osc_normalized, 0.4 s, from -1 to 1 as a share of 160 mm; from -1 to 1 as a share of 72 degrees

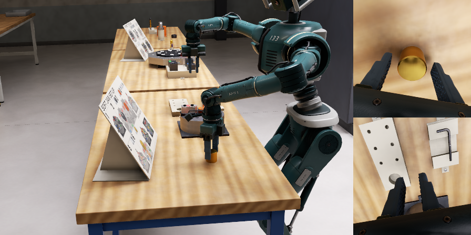R 397 -312 196, -1 0 -100, -100 0 1, 22. L 416 318 34, 1 0 -100, -52 -86 0, 62. Base. Camera 671 1836 692, -8 -94 -32, -100 9 -2

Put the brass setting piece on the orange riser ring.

[0.000, 0.000, 0.000, 0.000, 0.000, 0.000, 0.60, 0.000, 0.000, 0.000, 0.000, 0.000, 0.000, 0.81, 0.000, 0.000, 0.000]
